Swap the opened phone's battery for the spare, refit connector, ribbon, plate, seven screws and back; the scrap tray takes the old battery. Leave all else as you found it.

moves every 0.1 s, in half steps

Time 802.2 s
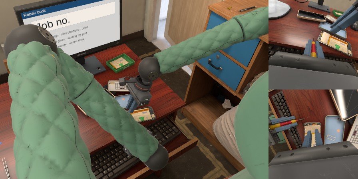C546 R502700412463592486456496590013e636599435 L495707392449540576583500555013e440591364

R575496512478524544500e660540437
R558508503480520538500e616540445
R536520495486516528500e567536463
R510530488491510516500e520532486
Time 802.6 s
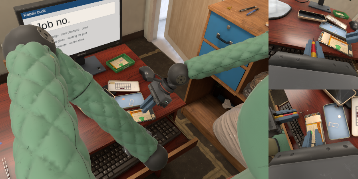C546 R515702413438576482471499596013e663607424 L494707392449540576583500556013e439591364

R492526485
R488518487
hold
hold
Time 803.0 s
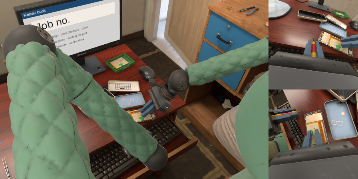C546 R513706412436574481472500596013e662609424 L494707392449540576583500555013e440591364

hold
hold
hold
hold
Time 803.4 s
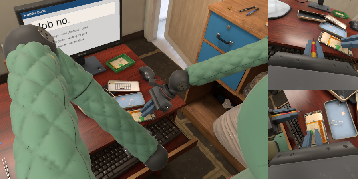C546 R514706412436574481472500596013e662609424 L494707392449540576583500555013e440591364

L497502500
L496504502
hold
hold
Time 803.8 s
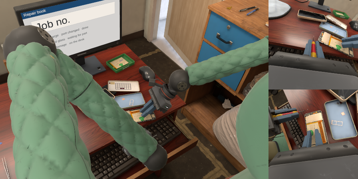C546 R514705412436574481472500596013e662609424 L494708393449540576583500555013e440592364

L498500499
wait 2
L496498505
L493496508
L493494505
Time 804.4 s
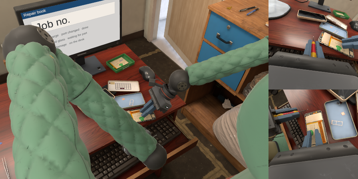C546 R514706412436574481472500596013e662609424 L493708393449540576583500555013e439591364

hold
hold
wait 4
L501498498
hold
